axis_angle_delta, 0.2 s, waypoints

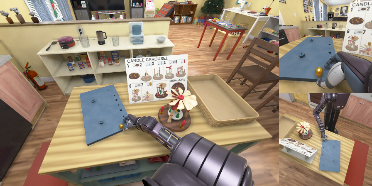R 422 -230 46, 35 53 -77, 83 -55 -1, 24, tips 13 14 105, 13 64 106, 5 36 62, -8 34 56, -18 33 50. Base. Head -43 44. Camera 109 -59 640, 52 -49 -70, -69 -73 0

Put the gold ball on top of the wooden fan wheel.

position: 0.6 0.9 -1.0; rotation: -0.85 0.08 0.53 0.1; gripper: 1.8; thumb: 0.0 0.4 0.0; index: 0.0 -0.5 0.0; middle: 0.0 0.0 0.0; ring: 0.0 0.0 0.0; little: 0.0 0.0 0.0
base: 0.0 0.0 0.0
